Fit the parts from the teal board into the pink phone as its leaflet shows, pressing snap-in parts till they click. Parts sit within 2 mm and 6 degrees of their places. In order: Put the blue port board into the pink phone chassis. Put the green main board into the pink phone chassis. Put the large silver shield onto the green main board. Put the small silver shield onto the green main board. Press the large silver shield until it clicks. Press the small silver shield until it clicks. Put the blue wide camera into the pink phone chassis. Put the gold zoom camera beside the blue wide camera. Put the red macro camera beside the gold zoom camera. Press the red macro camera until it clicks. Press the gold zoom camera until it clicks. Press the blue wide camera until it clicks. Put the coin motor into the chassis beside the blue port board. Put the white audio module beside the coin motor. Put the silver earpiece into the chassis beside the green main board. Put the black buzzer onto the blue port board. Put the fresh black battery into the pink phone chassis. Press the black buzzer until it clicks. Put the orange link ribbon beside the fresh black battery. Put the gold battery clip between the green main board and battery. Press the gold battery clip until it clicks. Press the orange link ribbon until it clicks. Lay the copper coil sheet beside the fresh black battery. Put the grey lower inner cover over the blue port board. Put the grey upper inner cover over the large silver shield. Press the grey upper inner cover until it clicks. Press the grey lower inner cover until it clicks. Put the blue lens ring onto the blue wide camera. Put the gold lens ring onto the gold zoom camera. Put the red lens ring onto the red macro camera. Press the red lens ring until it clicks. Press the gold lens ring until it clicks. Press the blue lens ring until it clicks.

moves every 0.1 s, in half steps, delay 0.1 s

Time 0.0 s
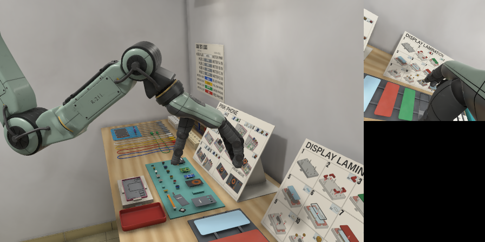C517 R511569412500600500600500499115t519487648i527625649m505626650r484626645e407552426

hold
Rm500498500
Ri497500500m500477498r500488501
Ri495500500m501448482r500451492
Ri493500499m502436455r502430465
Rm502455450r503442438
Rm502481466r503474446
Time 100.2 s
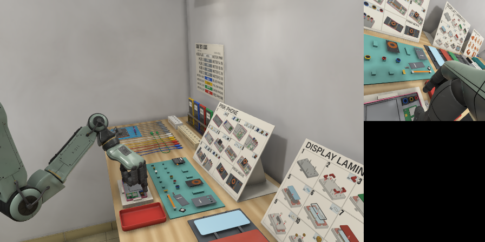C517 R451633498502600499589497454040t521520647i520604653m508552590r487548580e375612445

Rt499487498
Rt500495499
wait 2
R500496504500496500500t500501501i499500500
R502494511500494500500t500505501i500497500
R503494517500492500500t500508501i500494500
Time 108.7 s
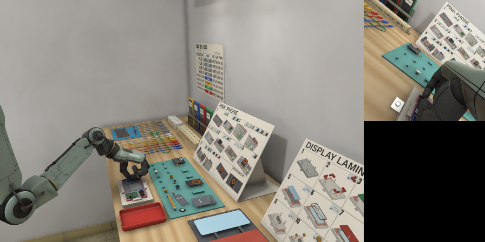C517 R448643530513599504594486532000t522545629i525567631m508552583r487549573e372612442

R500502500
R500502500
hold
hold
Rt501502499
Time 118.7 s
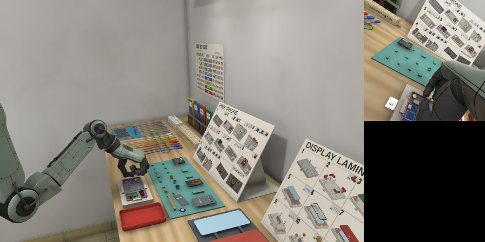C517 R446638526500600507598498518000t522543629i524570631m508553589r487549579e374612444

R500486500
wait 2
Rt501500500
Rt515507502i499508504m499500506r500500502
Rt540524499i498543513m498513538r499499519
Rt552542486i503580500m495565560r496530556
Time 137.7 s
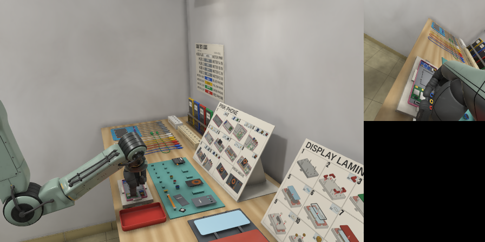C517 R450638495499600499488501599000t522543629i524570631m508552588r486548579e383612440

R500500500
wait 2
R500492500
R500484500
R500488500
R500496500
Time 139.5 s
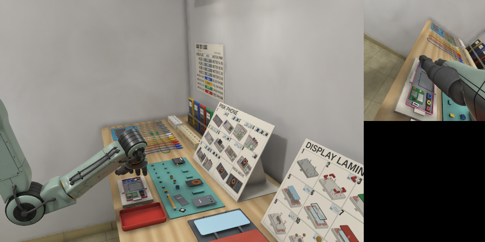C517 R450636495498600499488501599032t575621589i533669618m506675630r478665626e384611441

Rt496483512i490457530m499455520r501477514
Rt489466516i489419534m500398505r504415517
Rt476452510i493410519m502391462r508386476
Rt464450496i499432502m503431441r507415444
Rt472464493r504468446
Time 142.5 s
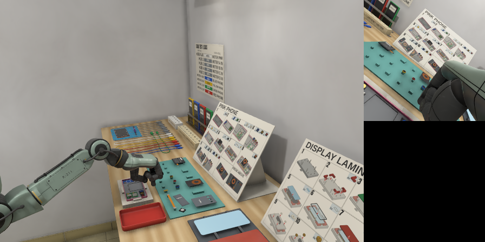C517 R466635505527596511589471535000t528553597i523557649m507552590r486548580e362612431

R484504493502534492500
R482504490500536493500
R481504488500536493500
R478504487500534493500
R477504486499534494500
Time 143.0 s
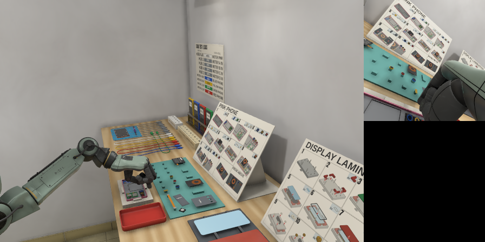C517 R461636502537593502593463503000t528553597i523557649m507552590r486548580e363612428

R475504485498536492500
R475504485496536493500
R474504483497536495500
R475504485497534495500
R475504485495530496500
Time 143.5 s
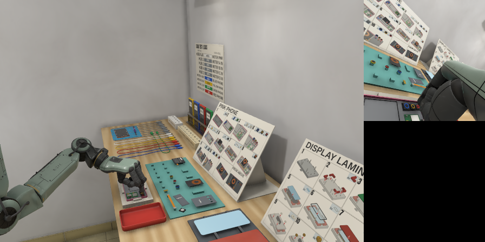C517 R454637497542590488586456473000t528553597i523557649m507552590r486548580e366612431

R478504487496526498500
R484504489497522499500
R491508493
R497512499498504501500
R500512500
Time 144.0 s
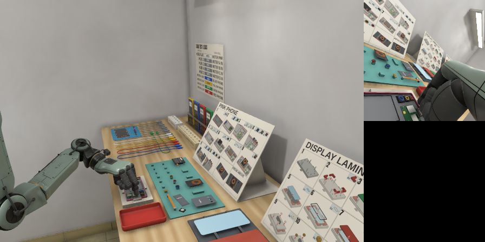C517 R450638494542588479578453459000t528553597i523557649m507552590r486548580e368613436

R500508500
hold
hold
R497500499
R495500499
R493500497
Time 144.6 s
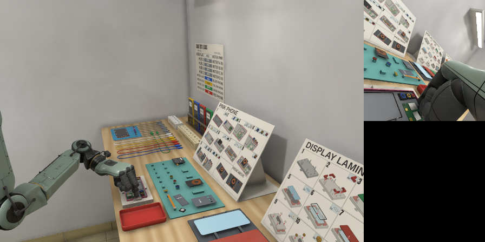C517 R450639494542588478578453459000t528553597i523557649m507552590r486548580e369613436

R493500497
R495502499
R495502499
hold
R500498500
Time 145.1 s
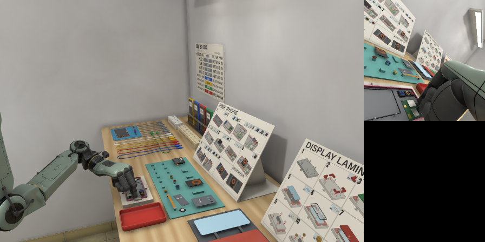C517 R448640494542588478578453459000t528553597i523558649m507552590r486548580e368613435

R500492500
R499486503
R499486517
R497488534
R495492554
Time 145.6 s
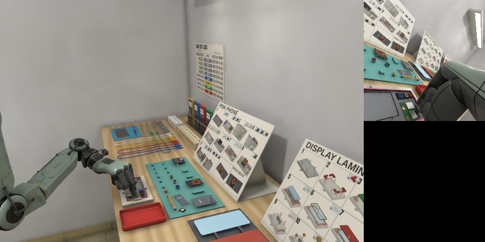C517 R448637495542588479578453459000t528553597i523557649m507552590r486548580e369613436

R494496569
R492498577
R493498579
R494500571
R494502560
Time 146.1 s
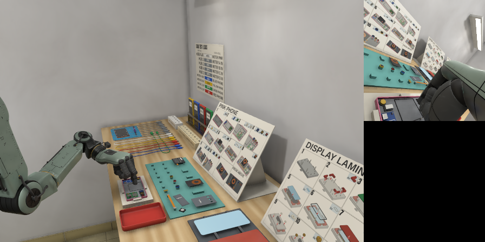C517 R446636514542588478578452459000t528553597i523557649m507552590r486548580e373611453

R494504545
R498506532
R499510517
R499510505
R500510500
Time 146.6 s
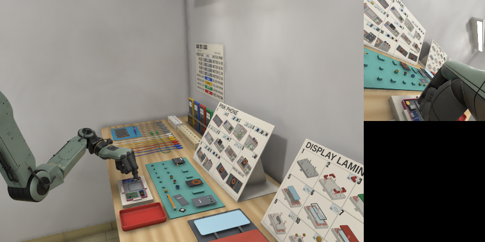C517 R445638525542588478578453459000t528553597i523557649m507552590r486548580e375609463

R502506499
hold
R500502500
R498502501
R498500504
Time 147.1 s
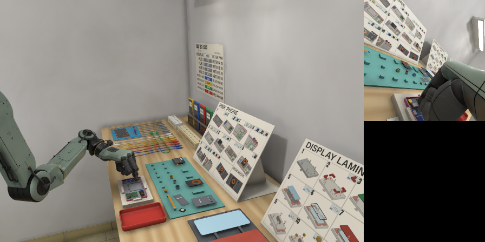C517 R445639525542588478578453459000t528553597i523557649m507552590r486548580e375609463

R497500507
R497500507
R499500505
R499500505
hold
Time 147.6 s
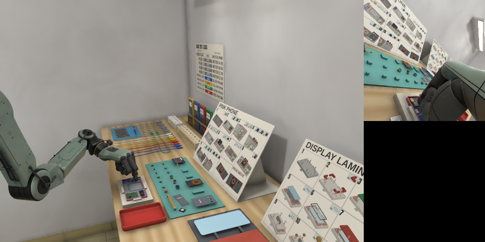C517 R445639527542588478578453459000t528553597i523557649m507552590r486548580e375608464

R501498502
R500492500
R499486503
R496490521
R497496537
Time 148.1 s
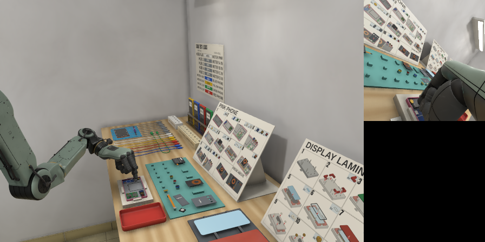C517 R444638528542588478578453459000t528553597i523557649m507552590r486548580e375608465

R498504527
R499510510
R499508498
R499502498
hold
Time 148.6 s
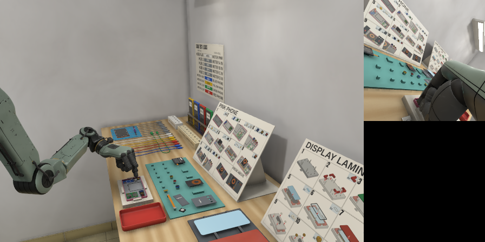C517 R444639533542588478578453459000t528553597i523557649m507552590r486548580e376606470

hold
R500502500
R502504499
R502504499
hold
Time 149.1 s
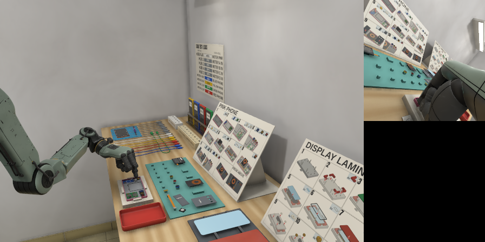C517 R444639533542588478578453459000t528553597i523557649m507552590r486548580e376607470

R502500499
R502500496
R504500495
R505500497
R503500498
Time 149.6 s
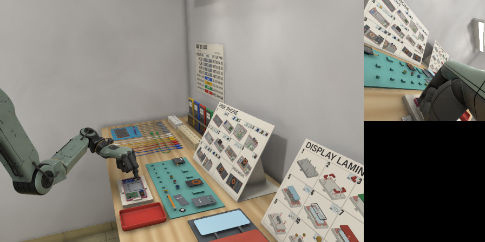C517 R445639532542588478578453459000t528553597i523557649m507552590r486548580e376607469

R503500498
R505500497
R505500497
hold
R500498500
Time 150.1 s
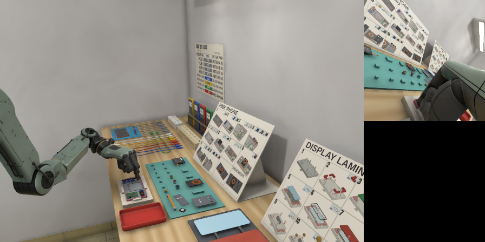C517 R446640532542588478578453459000t528553597i523557649m507552590r486548580e376607469

R500492500
R500486500
hold
hold
hold
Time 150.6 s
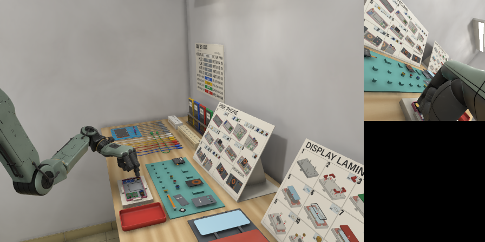C517 R446638532542588479578453459000t528553597i523557649m507552590r486548580e376607469

R500488496504500507500
R500476488508500516500
R499474475511500522500
R499478463513500525500
R497488455514500527500
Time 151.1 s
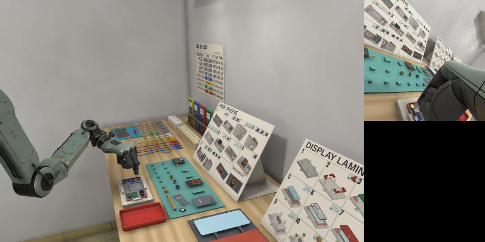C517 R445634529532593483583464457000t528553597i523557649m507552590r486548580e377608466

R497494455515500528500
R498498457513500525500
R498498462511500522500
R498500469509500518500
R498500478505502513500
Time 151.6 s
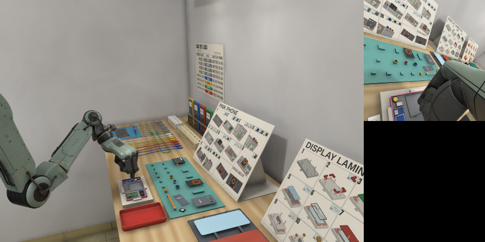C517 R443632518509600496589491455000t528553597i523557649m507552590r486548580e378610457

R498500489
R501500497501500502500
hold
hold
R502500487495500491500
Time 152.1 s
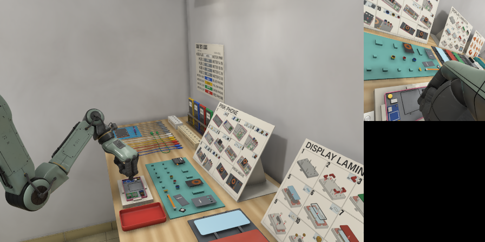C517 R443633515502600499589498454000t528553597i523557649m507552590r486548580e378610455

R502502473491500485500
R502504461489500478500
R503506454487500475500
R505508453486500473500
R506508455485500472500
